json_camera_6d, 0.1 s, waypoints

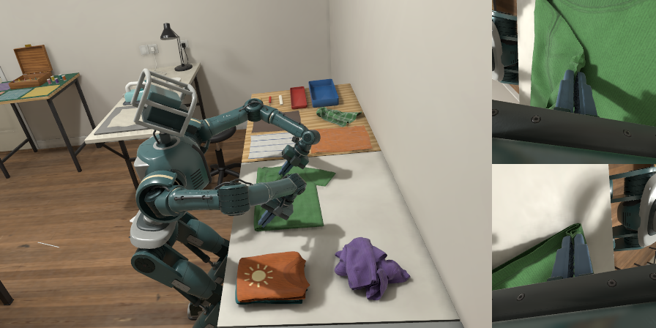R 61 217 1419, -52 70 48, -85 -48 -22, 4. L 160 38 1682, -53 71 47, 85 48 23, 4. Base. Camera 950, -14 -85 -51
{"right": {"position": [0.061, 0.217, 1.419], "rotation": [-0.074, 0.527, -0.847, -0.851, -0.476, -0.222], "gripper": 0.004}, "left": {"position": [0.160, 0.038, 1.682], "rotation": [0.061, -0.521, 0.851, 0.849, 0.476, 0.231], "gripper": 0.004}, "base": [0.000, 0.000, 0.000]}

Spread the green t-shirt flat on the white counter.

{"right": {"position": [0.060, 0.216, 1.419], "rotation": [-0.074, 0.527, -0.847, -0.850, -0.477, -0.223], "gripper": 0.014}, "left": {"position": [0.160, 0.037, 1.681], "rotation": [0.061, -0.520, 0.852, 0.856, 0.466, 0.223], "gripper": 0.014}, "base": [0.000, 0.000, 0.000]}
